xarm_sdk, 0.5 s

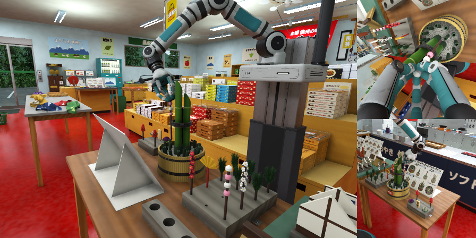R 575 -172 1089, -6 60 -80, -92 -34 -19, 10, tips 0 -12 145, 12 -4 146, 8 11 146, -8 11 145, -12 -4 146. Base. Camera 1084 579 1190, -58 -78 -22, -80 59 2
arm.set_servo_cartesian([575.1, -171.7, 1089.1, -166.8, 34.8, -62.4])
arm.set_gripper_position(55)
arm.move_thumb(0.0, -11.6, 145.0)
arm.move_index(12.0, -3.6, 145.9)
arm.move_middle(8.3, 11.2, 145.7)
arm.move_ring(-7.9, 11.2, 145.3)
arm.move_little(-11.7, -3.6, 145.8)
base.move(0.0, 0.0, 0.0)

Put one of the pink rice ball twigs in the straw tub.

arm.set_servo_cartesian([575.4, -171.7, 1081.6, -167.0, 34.8, -62.5])
arm.set_gripper_position(92)
arm.move_thumb(0.0, 10.2, 129.2)
arm.move_index(-20.7, 6.7, 118.2)
arm.move_middle(-12.2, -16.3, 118.8)
arm.move_ring(13.1, -14.8, 119.3)
arm.move_little(19.9, 7.4, 118.6)
base.move(0.1, -0.2, 0.0)
